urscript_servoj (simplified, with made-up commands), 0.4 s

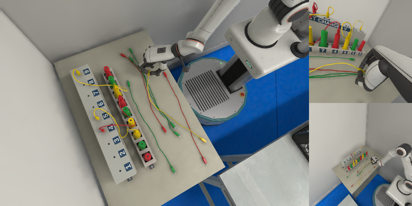R joints 9 35 130 30 -42 19, 629 -105 54, 29 4 -96, 80 -57 21, 0, tips 25 52 154, 26 80 156, 9 64 89, -15 60 79, -31 59 72. Torso joints 580. Base. Camera 849 273 891, -20 -25 -95, -89 45 7
servoj([0.1537, 0.6118, 2.2622, 0.5239, -0.7278, 0.3361])
rq_move(255)
set_thumb([0.025, 0.052, 0.154])
set_index([0.026, 0.080, 0.156])
set_middle([0.009, 0.064, 0.089])
set_ring([-0.015, 0.060, 0.079])
set_little([-0.031, 0.059, 0.072])
set_torso([0.580])
set_base([0.000, 0.000, 0.0000])

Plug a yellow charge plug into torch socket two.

servoj([-0.0302, 0.6488, 2.2354, 0.7654, -0.9755, 0.7382])
set_thumb([0.028, 0.074, 0.142])
set_index([0.031, 0.059, 0.143])
set_ring([-0.015, 0.061, 0.079])
